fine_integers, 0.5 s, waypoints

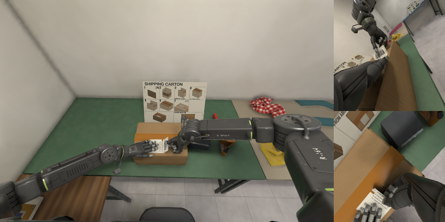R 430 4 937, 6 86 -50, -1 -50 -86, 0, tips 13 30 105, 18 42 103, 6 43 103, -8 34 56, -18 33 50. L 390 130 878, 11 -21 -97, -42 88 -24, 29, tips 47 -87 62, 23 -123 78, 4 -133 80, -15 -124 79, -34 -103 72. Base. Camera 128 3 1539, 66 1 -75, 2 -100 0
43017,357,93710,-20982,455,-574,0,1267,3019,10501,1809,4208,10349,648,4251,10331,-809,3351,5568,-1815,3302,5026,38960,13020,87756,-6766,29842,-3564,2873,4694,-8704,6243,2259,-12339,7779,378,-13336,8004,-1468,-12443,7858,-3381,-10305,7168,0,0,0

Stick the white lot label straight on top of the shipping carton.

43076,272,93991,-20973,463,-559,297,1277,2808,10514,1812,4436,10353,667,4474,10349,-812,3352,5584,-1805,3298,4954,38877,13175,86944,-6776,30136,-2865,1324,4693,-8703,6244,2258,-11484,8446,372,-12316,9132,-1569,-11970,8323,-3378,-10331,7103,-13,-7,2
